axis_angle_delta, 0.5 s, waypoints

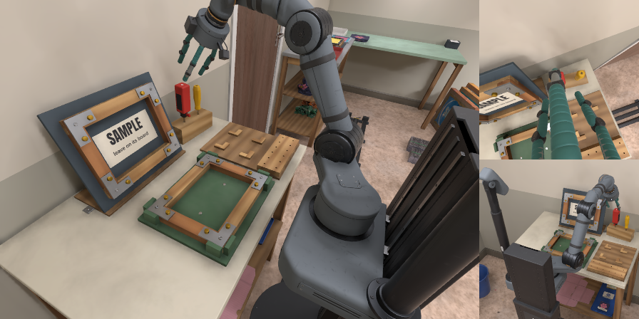R 655 -217 278, 54 -6 -84, 31 -91 27, 74. Base. Camera 124 487 582, 32 -72 -62, -89 -46 7

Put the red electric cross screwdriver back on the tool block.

position: 0.1 0.0 -0.1
base: 0.0 0.0 0.0
